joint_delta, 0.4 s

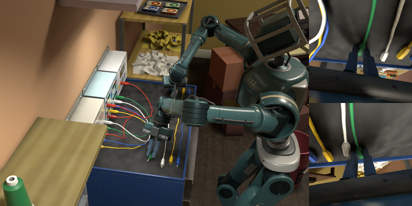R joints 106 36 -124 109 73 -92 145, 463 -273 18, 19 -56 -81, 95 31 1, 13. L joints 108 25 -126 101 -100 88 -34, 483 226 18, 18 55 -82, -95 31 0, 13. Torso joints 442. Base. Camera 319 1377 1082, 11 -81 -57, -99 -15 3

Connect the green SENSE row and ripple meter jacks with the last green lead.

R517509507519499496477488 L527506513522503506475487 B500500500
